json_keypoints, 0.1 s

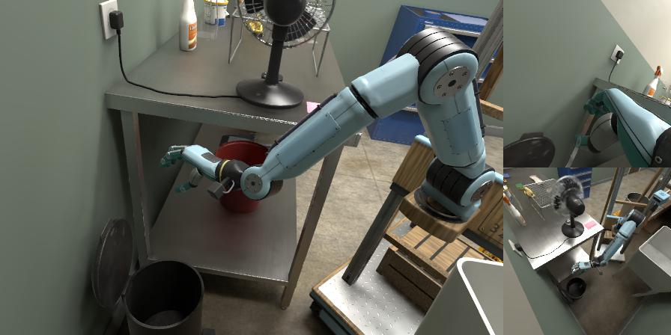R 873 -484 797, 39 -55 -74, 10 -77 63, 51, tips 15 14 124, 21 80 126, 4 79 125, -12 80 122, -28 82 109. Camera 1166 86 1300, -56 -58 -59, -77 63 12
{"arm": {"points": [826.0, -418.0, 885.1, 869.2, -456.8, 774.2, 876.0, -511.7, 818.9], "thumb": [15.1, 13.6, 124.4], "index": [20.9, 79.8, 125.6], "middle": [4.2, 79.5, 125.3], "ring": [-12.3, 80.0, 121.7], "little": [-27.6, 81.8, 109.2]}}

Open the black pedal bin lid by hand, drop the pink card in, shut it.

{"arm": {"points": [787.5, -393.0, 936.1, 821.2, -430.0, 821.4, 816.6, -488.9, 861.1], "thumb": [14.6, 13.6, 124.5], "index": [20.9, 80.0, 125.6], "middle": [4.2, 80.0, 125.3], "ring": [-12.3, 79.6, 121.6], "little": [-27.6, 81.6, 109.2]}}
